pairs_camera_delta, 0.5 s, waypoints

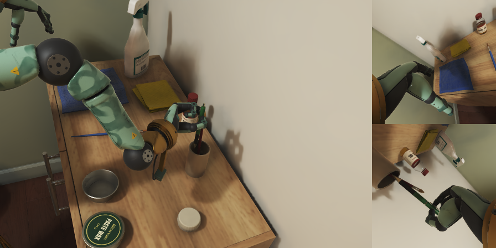R 43 -22 721, 93 -11 35, -31 -72 62, 0, tips 14 29 90, 16 46 91, 5 37 53. L -375 -215 779, -13 73 68, -58 50 -64, 81, tips 13 10 103, 18 -89 104, 3 -89 105. Camera 657, 12 -73 -68

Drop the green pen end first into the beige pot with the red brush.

R: position x=-7 y=+44 z=+41 rotation rx=+0.3 ry=+0.0 rz=+0.1 grip=-1 thumb thumb_x=+1 thumb_y=+8 thumb_z=-4 index index_x=+1 index_y=-8 index_z=-4 middle middle_x=+0 middle_y=+0 middle_z=+0 | L: position x=+0 y=+0 z=+0
